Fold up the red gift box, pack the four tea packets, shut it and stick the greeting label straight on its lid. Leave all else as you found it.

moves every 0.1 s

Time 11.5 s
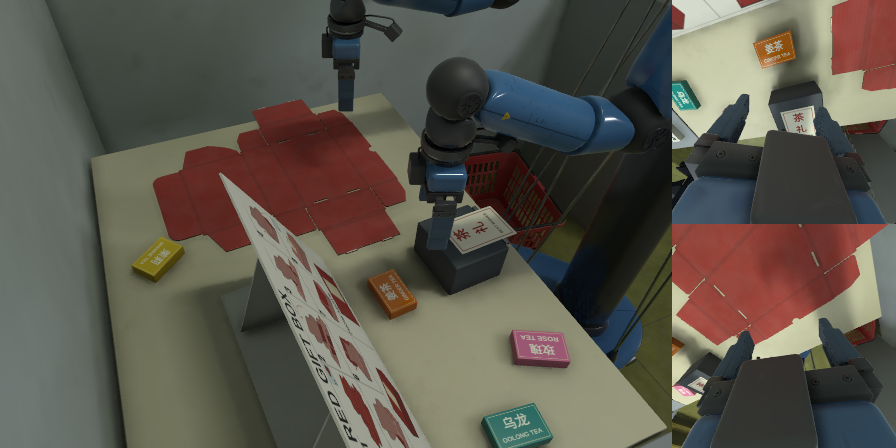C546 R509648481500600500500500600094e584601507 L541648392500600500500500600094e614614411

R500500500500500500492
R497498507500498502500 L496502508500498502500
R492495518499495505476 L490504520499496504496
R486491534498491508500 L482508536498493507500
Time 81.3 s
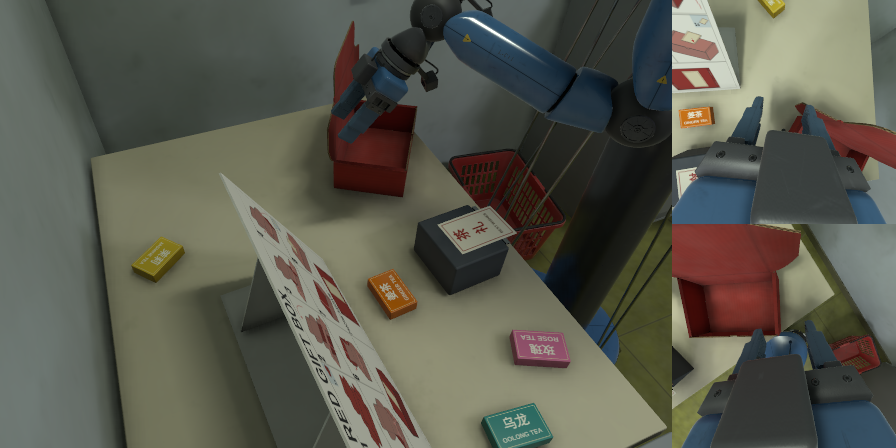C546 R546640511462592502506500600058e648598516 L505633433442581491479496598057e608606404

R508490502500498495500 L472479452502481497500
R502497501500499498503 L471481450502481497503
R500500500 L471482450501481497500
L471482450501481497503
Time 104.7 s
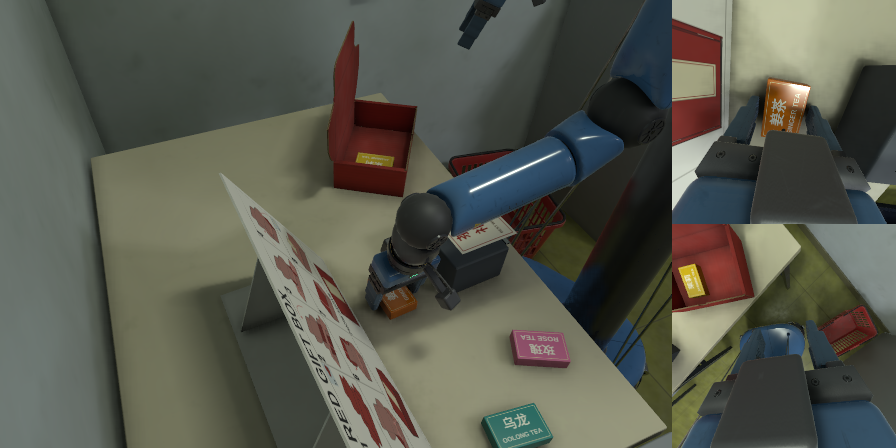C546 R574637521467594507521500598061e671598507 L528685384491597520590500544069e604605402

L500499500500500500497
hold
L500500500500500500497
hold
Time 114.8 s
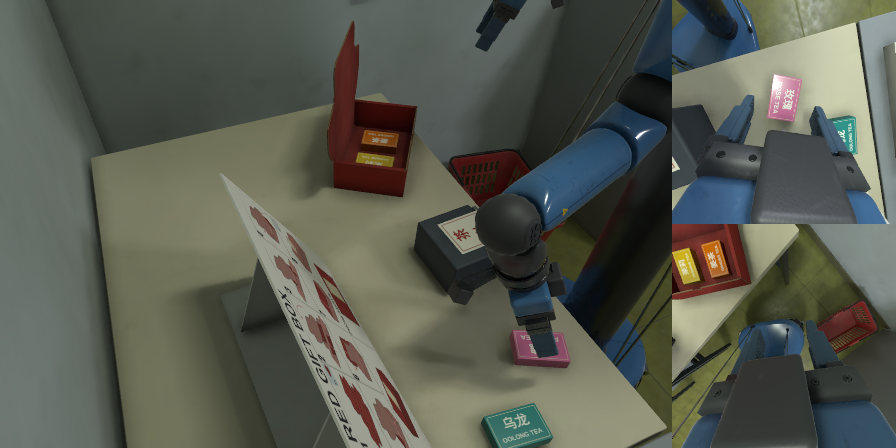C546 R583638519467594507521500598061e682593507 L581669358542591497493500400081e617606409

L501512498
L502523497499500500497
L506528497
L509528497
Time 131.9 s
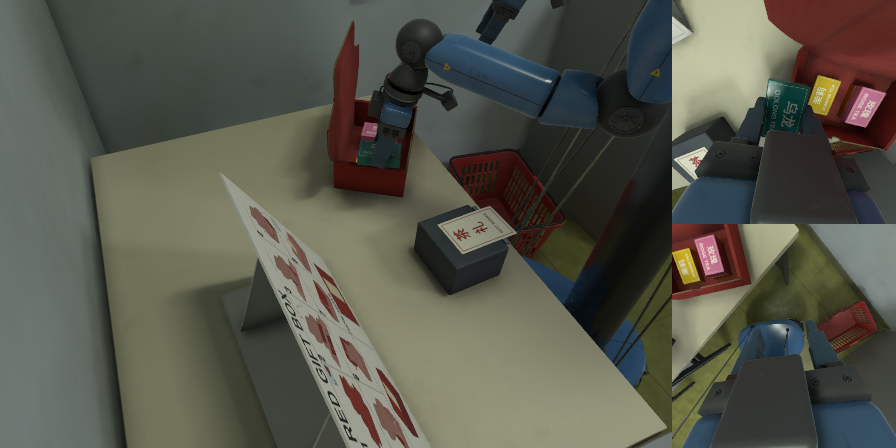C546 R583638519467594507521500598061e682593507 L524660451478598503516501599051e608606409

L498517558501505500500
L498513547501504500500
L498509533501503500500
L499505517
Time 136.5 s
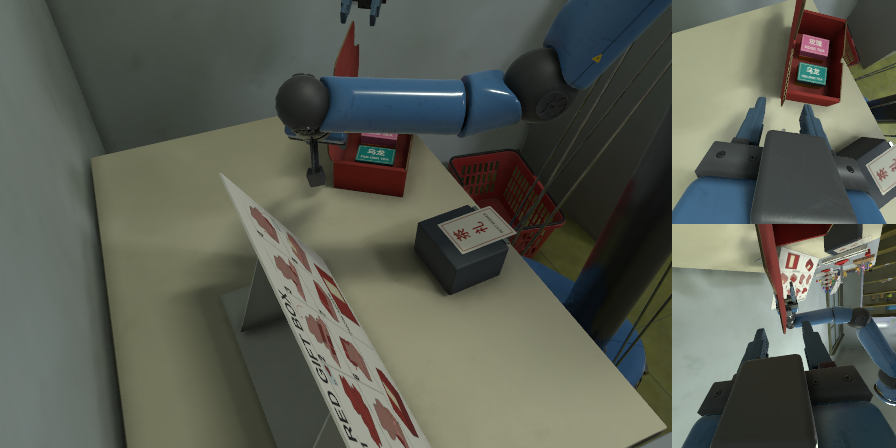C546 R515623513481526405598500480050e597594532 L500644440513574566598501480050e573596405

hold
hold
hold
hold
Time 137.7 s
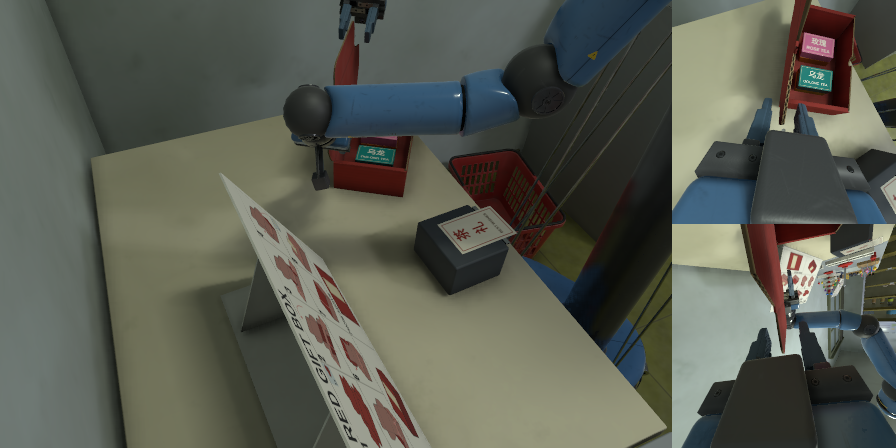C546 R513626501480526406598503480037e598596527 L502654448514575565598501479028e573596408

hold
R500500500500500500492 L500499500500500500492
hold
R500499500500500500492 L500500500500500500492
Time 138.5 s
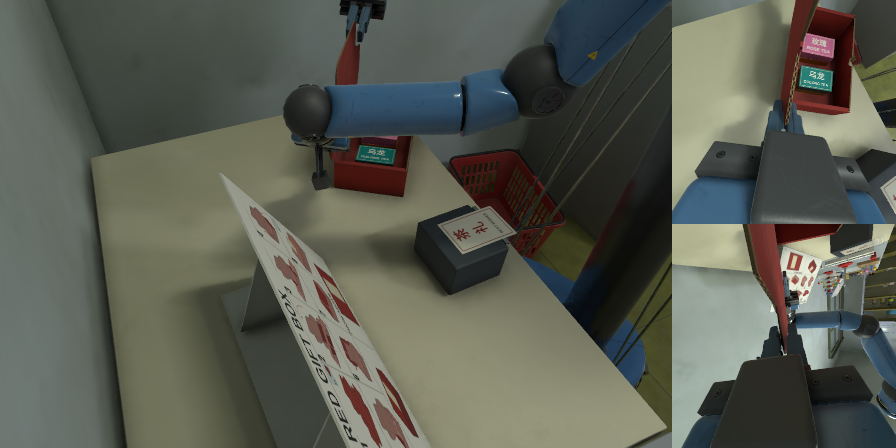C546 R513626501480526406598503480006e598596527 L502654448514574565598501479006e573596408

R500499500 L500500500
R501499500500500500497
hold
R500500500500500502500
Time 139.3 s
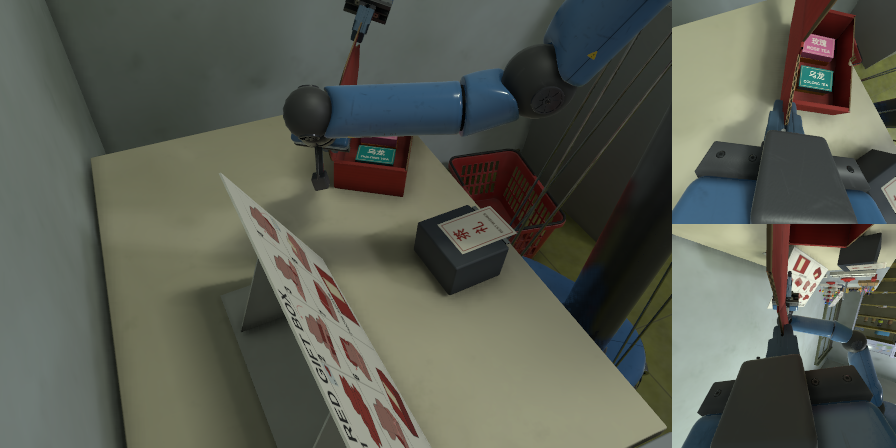C546 R515626501473525407593530481002e603598526 L502654448514574565598501479006e573596408

R510505498507500536500
R509506499507500537500
R508508499507500537500
R507509499508500537500
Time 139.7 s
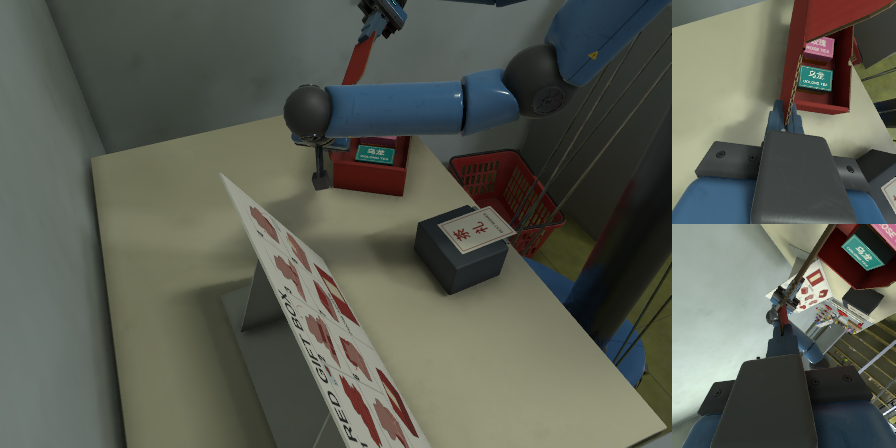C546 R520629500461517409563576487002e613602522 L502654448513574565598501479006e573596408

R505510499508500537500
R504511499508501537500
R503511500508501537500
R502511500508500536500
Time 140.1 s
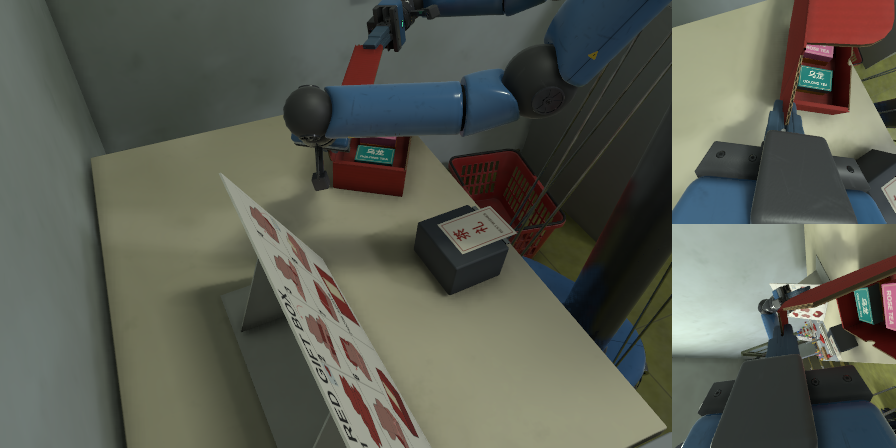C546 R521633500455503411512599497002e616603521 L502654448513574565598501479006e573596408

R499512501508500536500
R498511501507501534500
R498509501506501526500
R498506501505501518500
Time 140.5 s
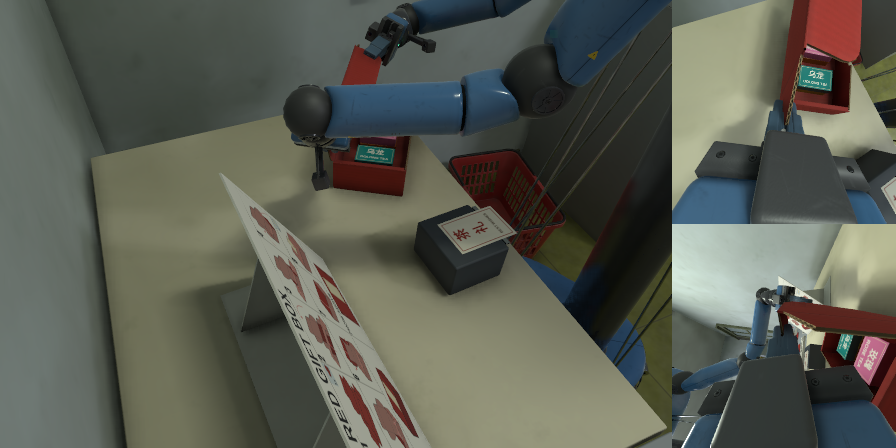C546 R521637500457491410468594506002e609601524 L502654448513574565598501479006e573596408

R499504500503501510500
hold
L501499500
R500500501500501498500
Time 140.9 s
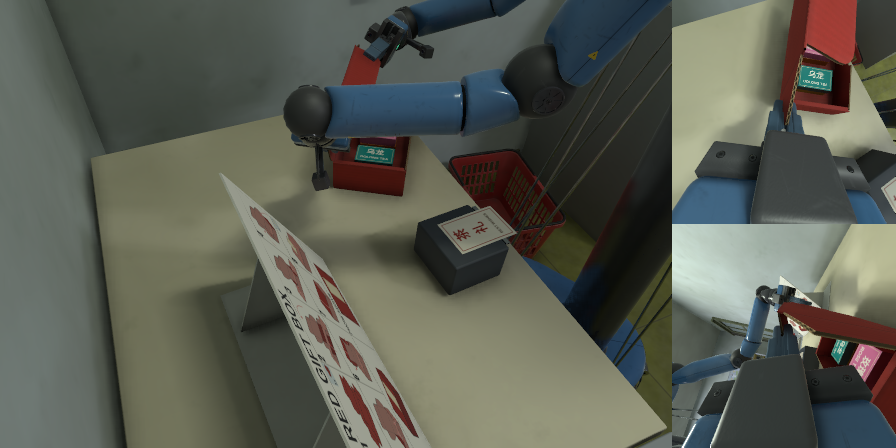C546 R521638500457490410462592508002e607600525 L502654448513574565598501479006e573596408

R501499500499501494500
R501497500498501487500
R501494500496501478500
R501492500494501471500
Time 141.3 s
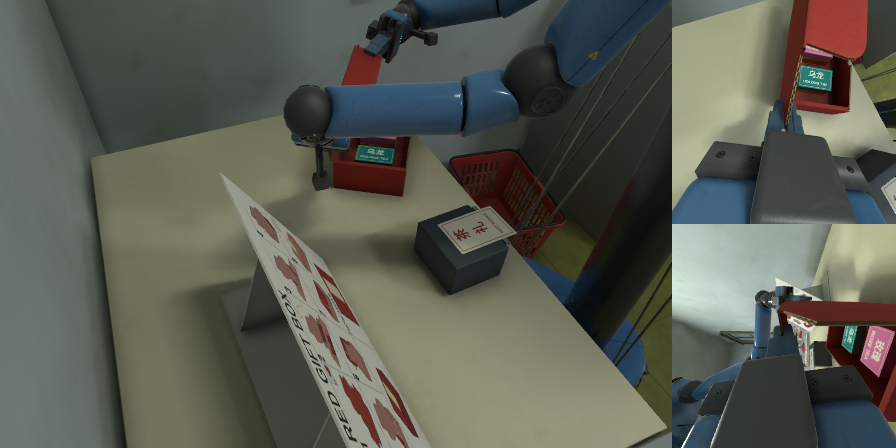C546 R521635500456497410487599503002e612602523 L502654448513574565598501479006e573596408

R500491500493501467500
R499490501493501466500
R498491501493501466500
R497491501493501468500
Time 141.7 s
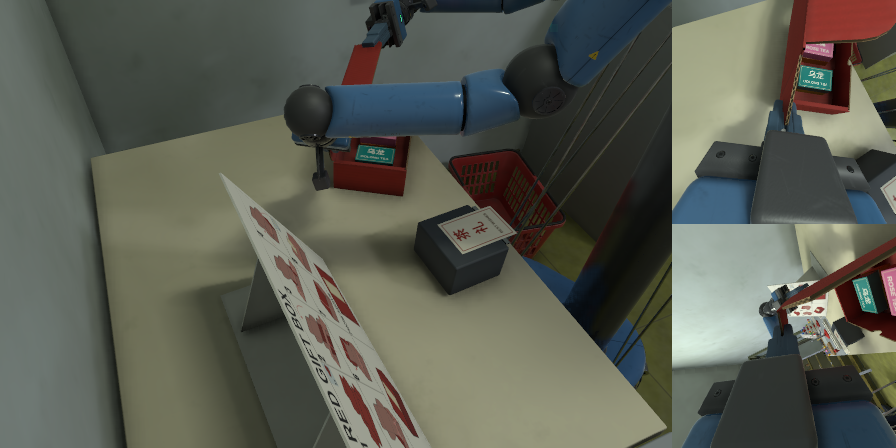C546 R521631500457510410537593493002e616603521 L502654448513574565598501479006e573596408

R497494501495501475500
R498496500497501484517
R499498500498501492500
hold
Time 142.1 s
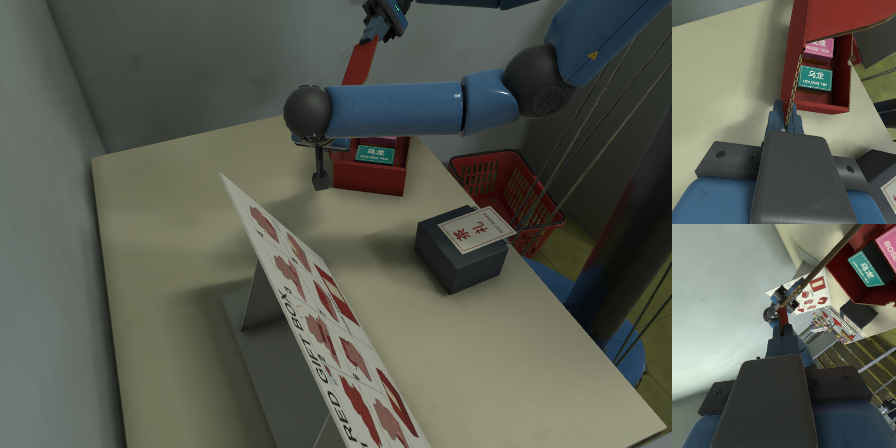C546 R520630500459515410555583489003e615603521 L502654448514574565598501479006e573596408

hold
R500500500500500500500
hold
R501499501
R504498507
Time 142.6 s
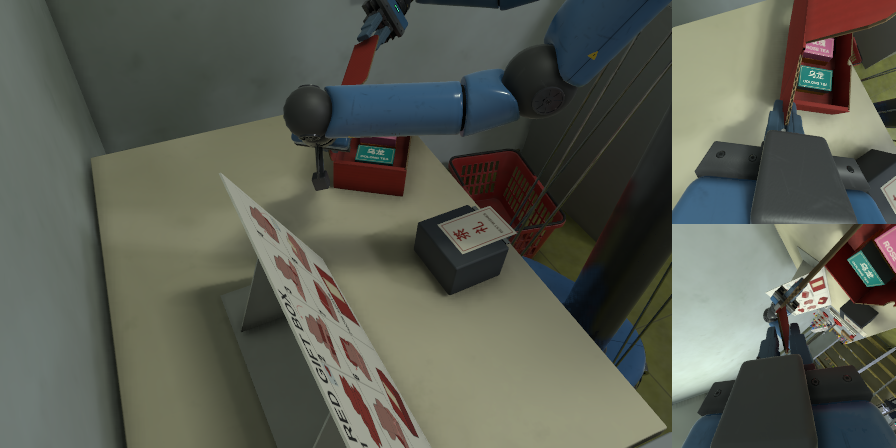C546 R520630500459515410556582489019e615603521 L502654448514574565598501479006e573596408

R507497514
R510497522501499502500
R512497528503497506503
R508499525508491516500
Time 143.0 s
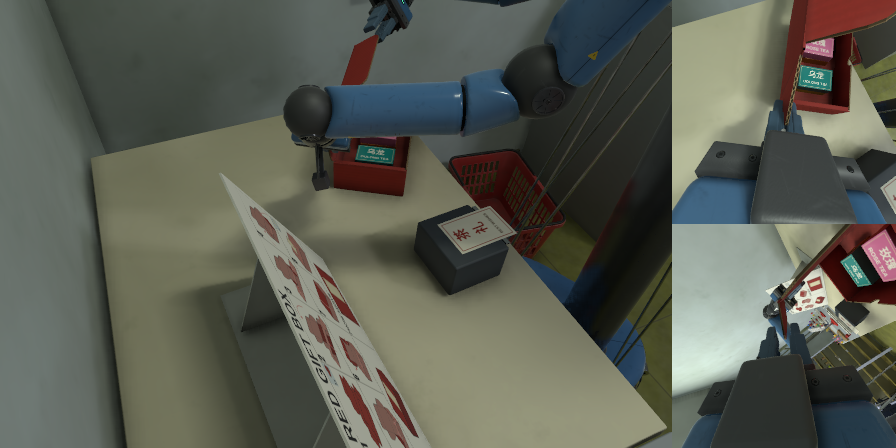C546 R524629509460515409552585491019e615602524 L502654448514574565598501479006e573596408

R503503519513485525505
R499506514517481531500
R498508512519479535508
R497509512519478536500
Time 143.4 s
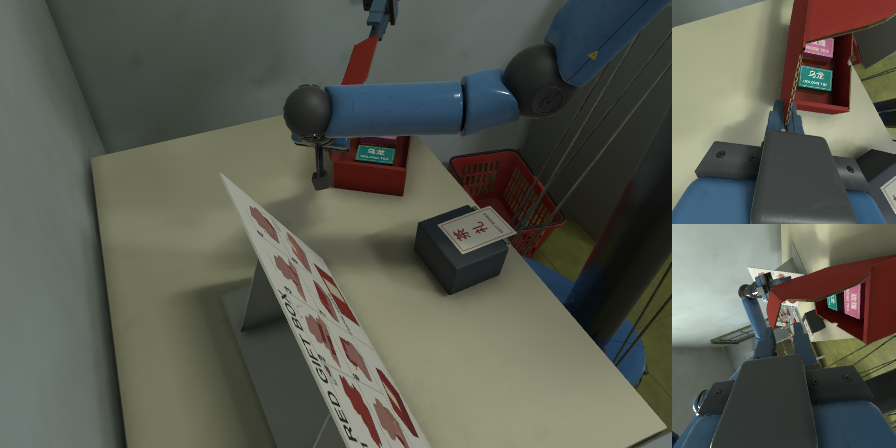C546 R524631516477523406508597522027e604598531 L502654448514574565598501479006e573596408

R497509513519478536500
R497509513520479536500
R497510513520479537504
R496510513519479537500
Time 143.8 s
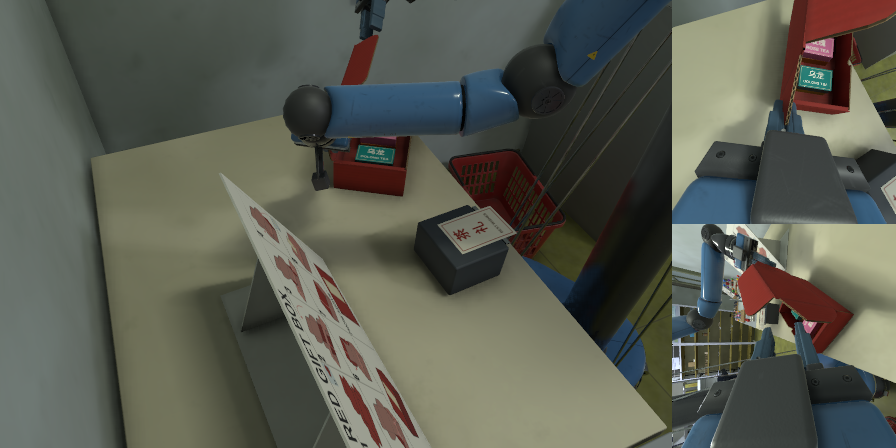C546 R523635522490542410448575541031e596593535 L502654448514574565598500479006e573596408

R495509514519479536500
R494509514520478536500
R494510513519479535506
R494512507517482529500
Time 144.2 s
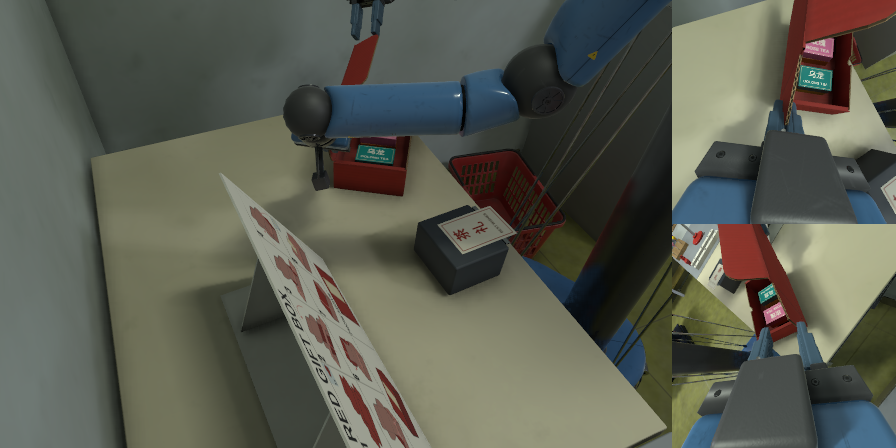C546 R520640528489561422408523531037e596593535 L502654448514574565598500479006e573596408

R494515498515487522500
R494518486512493512500
R495521477509497503494
R495520478506500500500
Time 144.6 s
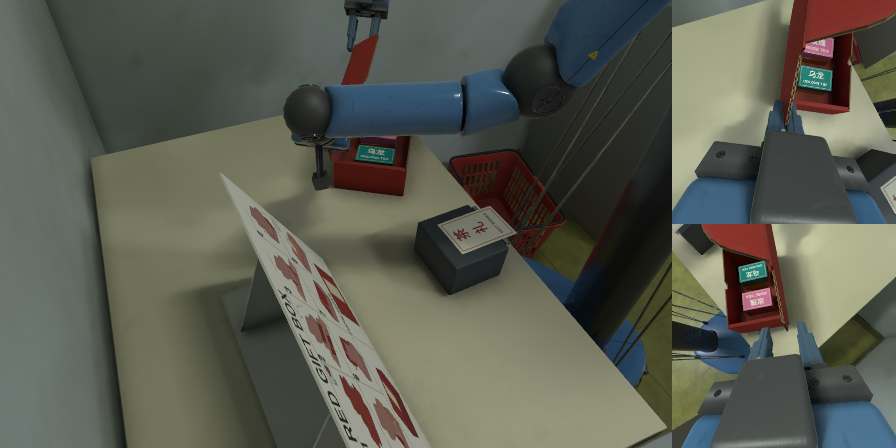C546 R518646525485572432402499521037e598596529 L502654448514574565598501479006e573596408

R496517482503501499492
R498512488
R499507494500500500492
R500503498
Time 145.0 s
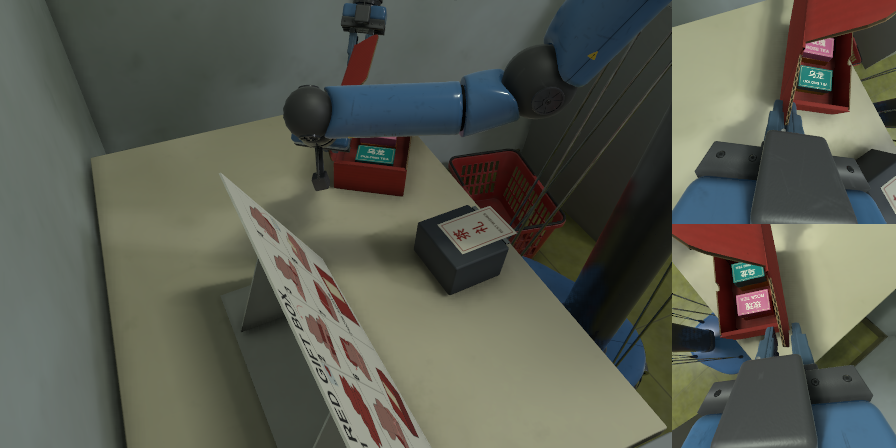C546 R516654518486575435402499521021e598596527 L502654448514574565598500479006e573596408

R500500499500500500492
hold
R500499500500500500495
hold
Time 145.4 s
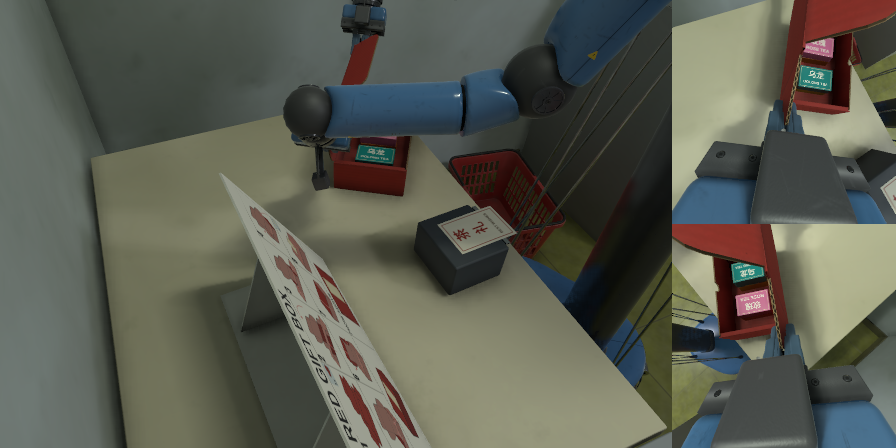C546 R516654517486575435402499521008e598596527 L502654448514574565598500479006e573596408

R500500500500500500497
hold
hold
R501500500500500500497
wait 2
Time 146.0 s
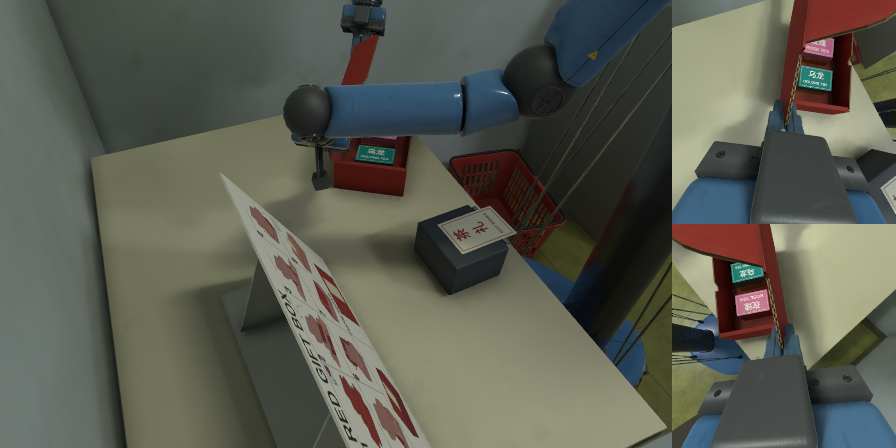C546 R516654517486575435402499521006e598596527 L502654448514574565598500479006e573596408

R502500499500505500500 L502499500500494500500
R504500498500511500500 L504500500500488500500
R506500497500518500500 L506500500500482500500
R508500496500524500500 L508500500500476500500
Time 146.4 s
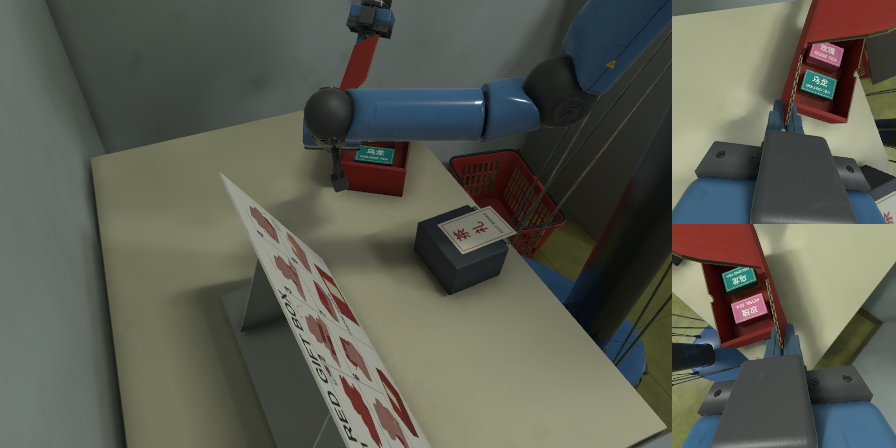C546 R517654517476575438407499536006e606600524 L503654448503574567600500495006e581600407

R508500495500526500500 L510500501500473500500
R508500494500527500500 L510499503500473500500
R507500493500528500500 L509499504500472500500
R506500493500528500500 L508500505500472500500
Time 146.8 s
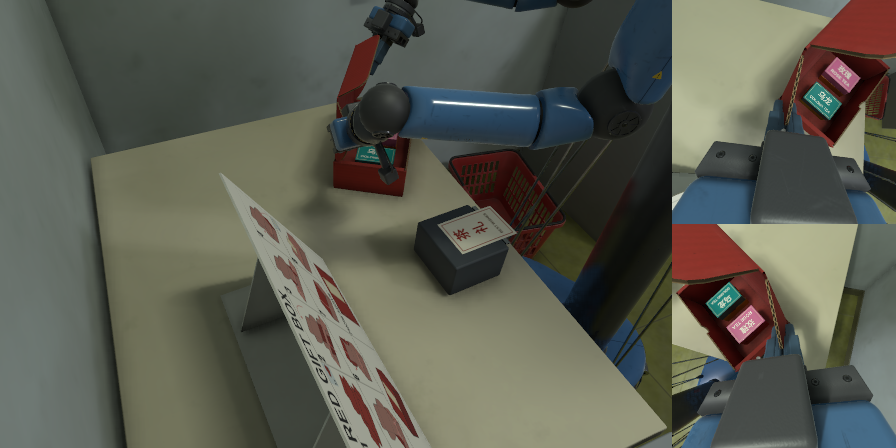C546 R521654515450574455433500574006e624605516 L508654449472574561591500541006e601605407

R505500492500528500500 L507500506500472500500
R504500491500529500500 L507500506500471500500
R504500491500529501500 L508500507500471500500
R503501491500528501500 L507500507500472501500
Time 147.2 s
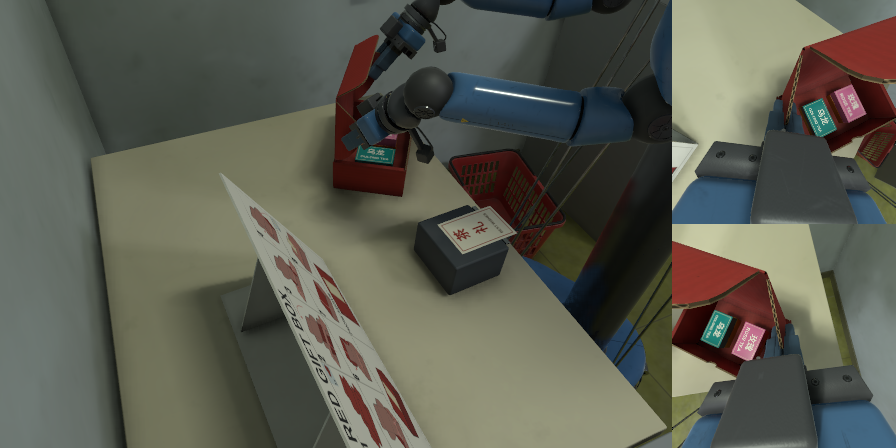C546 R523654511436574481471499596006e638606511 L511654451449574544565500576006e617606406

R503502491500527503500 L507501507501473502500
R503503491500526505500 L506502507502474504500
R504504492499523508500 L507504506503477507500
R505506493500520510500 L507505505504480509500
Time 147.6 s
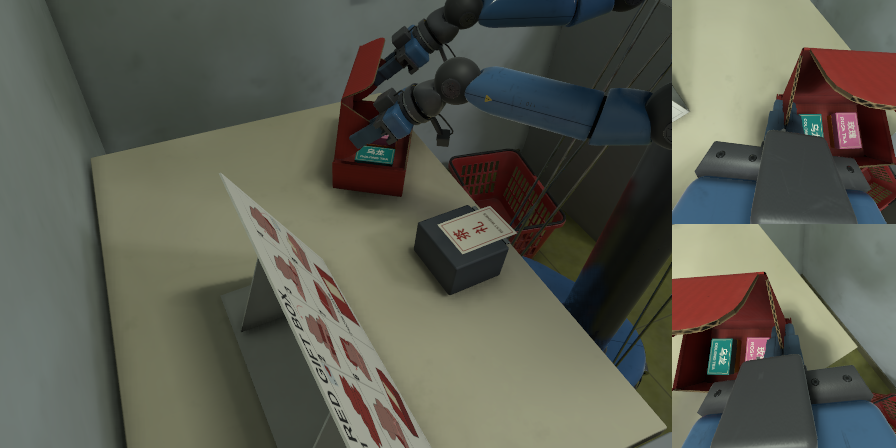C546 R525655508426567507508499600006e646605513 L514655454430567523532501595006e623605401

R505507494501516512500 L507506504505484511500
R506508495501511514500 L507507502505488513500
R506509497501508515500 L507508500504492515500
R506509498502504515500 L507508499503496515500
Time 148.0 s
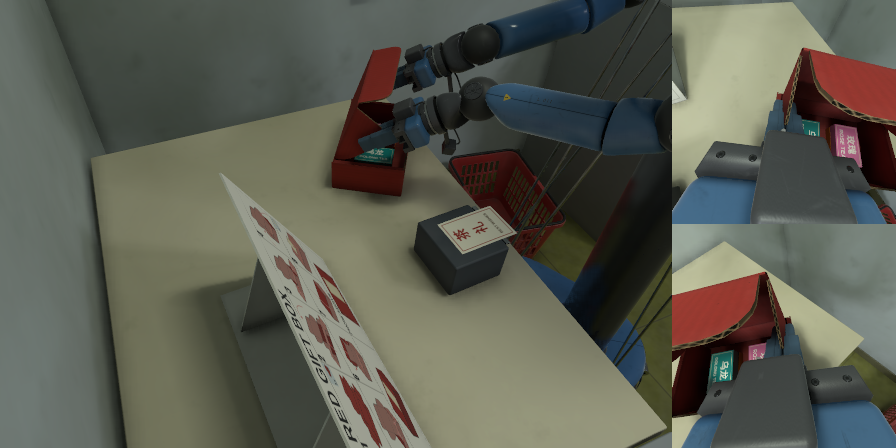C546 R527658506415549520524501597006e650605516 L517658455414549515517499599006e625604397

R506508499503501514500 L506508498503499514500
R506509499503501514500 L505508498503499514500
R505509500503501514500 L505508498503499514500
R505509500503500514500 L504508498503500514500
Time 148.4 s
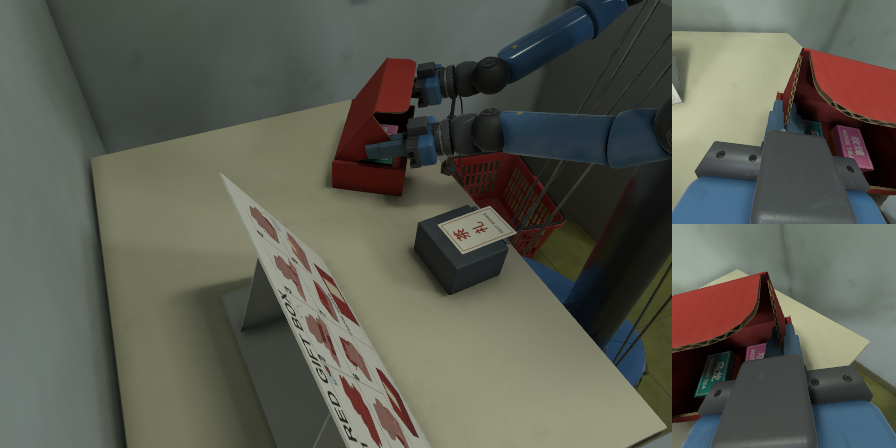C546 R530661505407528522523501597006e650605517 L520661454406528517517498598006e625604396

R504508500503500513500 L503507499503500513500
R503506500502501511510 L503505500503499511500
R501504500501501508500 L502503500502499508500
hold
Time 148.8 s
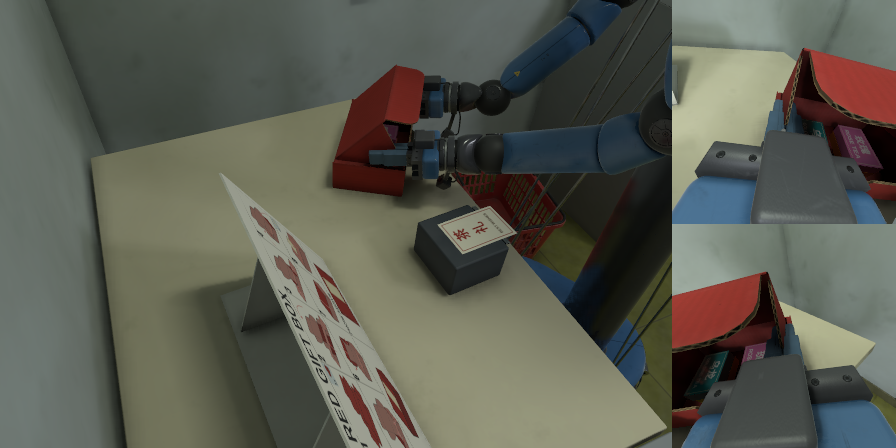C546 R531664505403513522523502597007e645605515 L521664454403514518518498598006e621605399

R500500500
R500499500 L500499500
R504498499
R510497498
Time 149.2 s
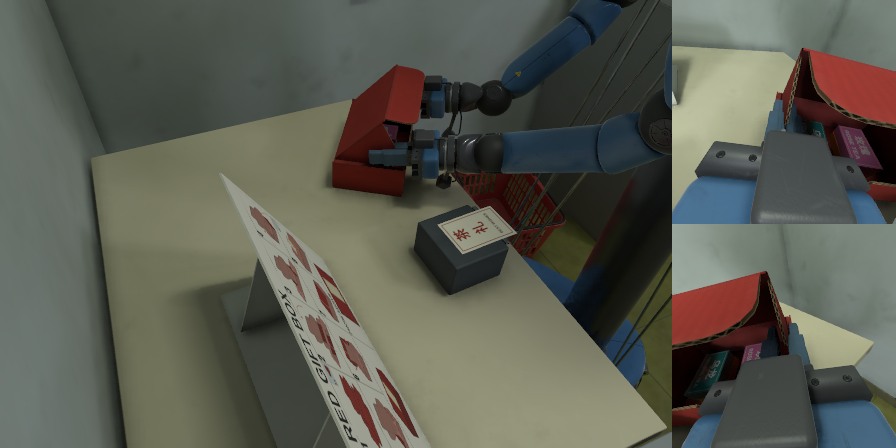C546 R532663505404514523523502597017e645605516 L521664454403514518517497598006e621605399

R520496496500500499500
R530494495500499497500
R536492496499499491500
R539489500498500483500
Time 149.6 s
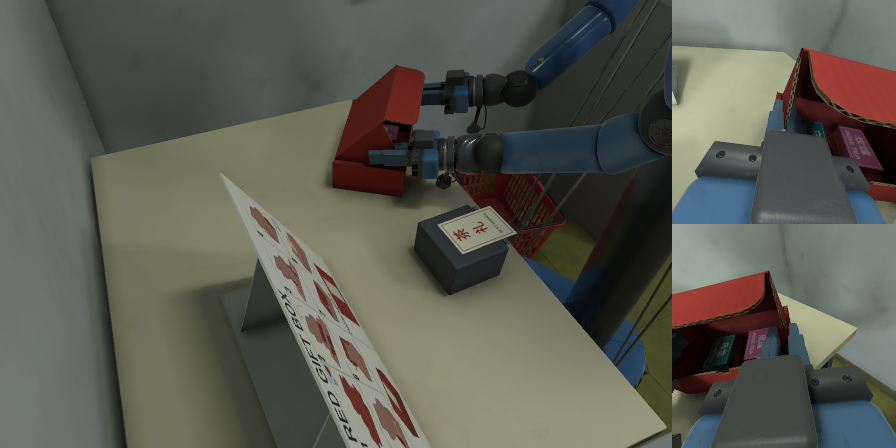C546 R546661503405524522523501597016e655603523 L521664454403514518518498598006e621605399

R533485501496501479510
R521483500494504480500
R513481499493507480521
R508478499493510478500
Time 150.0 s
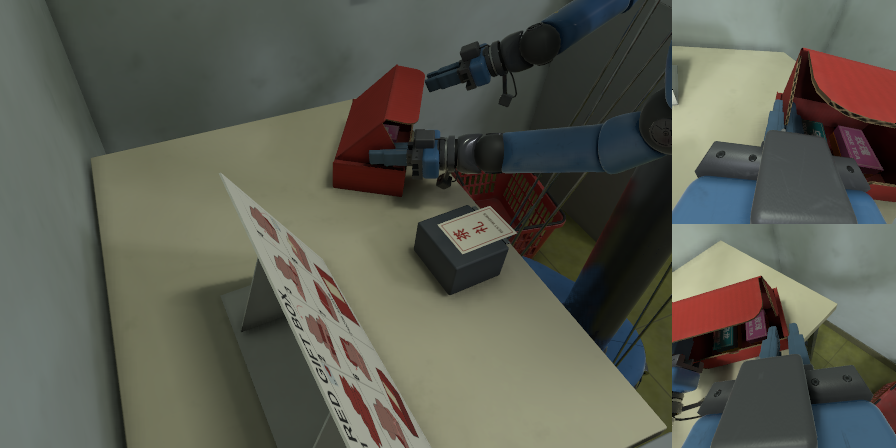C546 R555652503420554525531502595019e665599532 L521664454403514518517498598006e621605399

R506476498493511476528
R503477494494506477500
R498480491496498481505
R491486487500484487500
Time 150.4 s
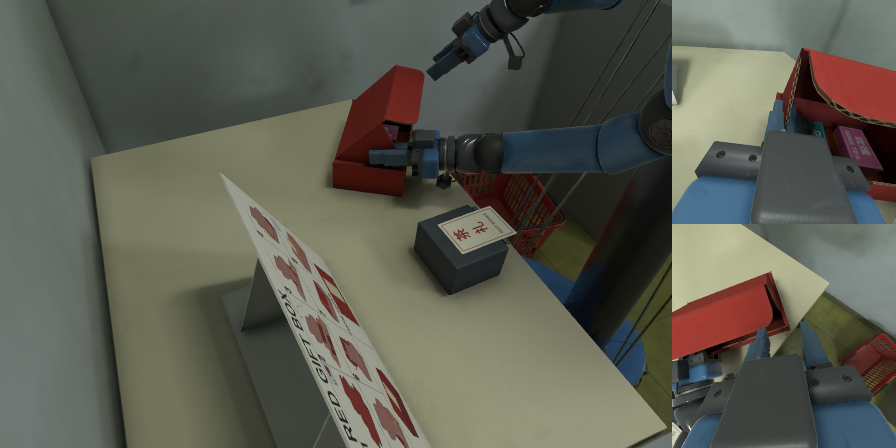C546 R555643500441578522532498595045e661601526 L521664454403514518518498598006e621605399

R484491483503471492500
R482494480505464495500
R481494479505462496500
R482495479505462497500
